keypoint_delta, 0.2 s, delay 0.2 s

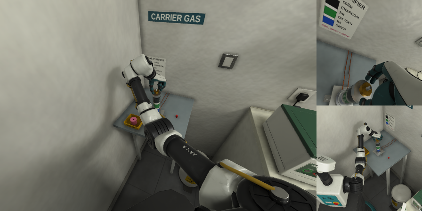R -5 408 593, 0 100 0, 72 0 70, 41, tips 15 19 125, 24 75 125, 6 75 125, -10 40 64, -21 40 58. Base. Head -25 40. Camera 618, 1 67 74, 100 -1 0

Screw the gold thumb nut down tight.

R500500501535501486465501513t500500500i500500500m500500500r500500501l500500501 B500500500 E501500
